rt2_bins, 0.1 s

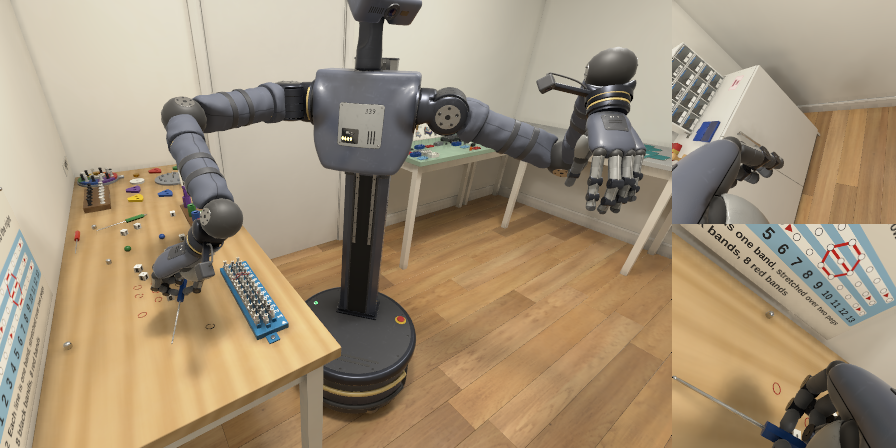R 585 -277 68, -21 -13 -97, 40 -92 3, 1, tips 18 34 106, 19 57 108, 7 44 66, -10 42 58, -21 41 53. L 390 459 320, 0 0 -100, -100 0 0, 96, tips 15 12 123, 21 -106 124, 4 -106 125, -13 -107 122, -28 -104 102. Base. Camera 1032 164 530, -86 -21 -47, -25 97 3

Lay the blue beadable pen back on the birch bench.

0 130 127 126 131 121 117 255 128 128 128 128 128 128 128 128 128 128 128 128 128 128 128 128 128 128 128 128 128 0 128 128 128 128 128 128 128 128 128 128 128 128 128 128 128 128 128 128
